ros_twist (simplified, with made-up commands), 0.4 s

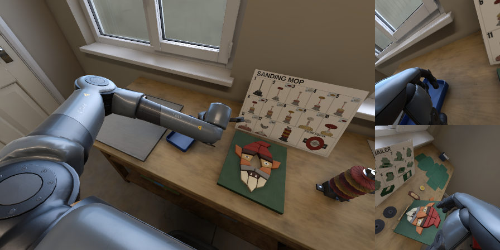R 489 -586 1218, -12 21 -97, -13 -97 -19, 96, tips 17 -13 122, 29 106 123, 6 107 125, -18 107 121. L 565 108 859, 0 0 -100, -83 -56 0, 34, tips 18 -12 112, 27 -81 113, 6 -44 74, -13 -40 66. Base. Head 22 48. Camera 124 29 1379, 62 25 -74, 37 -93 0

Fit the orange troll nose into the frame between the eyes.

right_twist: {linear: {x: 0.000, y: 0.000, z: 0.000}, angular: {x: 0.00, y: 0.00, z: 0.00}}
right_gripper: {position: 0.096}
right_thumb: {thumb_x: 0.000, thumb_y: 0.000, thumb_z: 0.000}
right_index: {index_x: 0.000, index_y: 0.000, index_z: 0.000}
right_middle: {middle_x: 0.000, middle_y: 0.000, middle_z: 0.000}
right_ring: {ring_x: 0.000, ring_y: 0.000, ring_z: 0.000}
left_twist: {linear: {x: 0.020, y: 0.264, z: -0.002}, angular: {x: 0.00, y: 0.00, z: 0.59}}
left_gripper: {position: 0.034}
left_thumb: {thumb_x: 0.000, thumb_y: 0.000, thumb_z: 0.000}
left_index: {index_x: 0.000, index_y: 0.000, index_z: 0.000}
left_middle: {middle_x: 0.000, middle_y: 0.001, middle_z: 0.004}
left_ring: {ring_x: 0.000, ring_y: 0.000, ring_z: 0.000}
cmd_vel: {linear: {x: 0.000, y: 0.000}, angular: {z: 0.000}}
head: {pan: 0.00, tilt: 0.00}
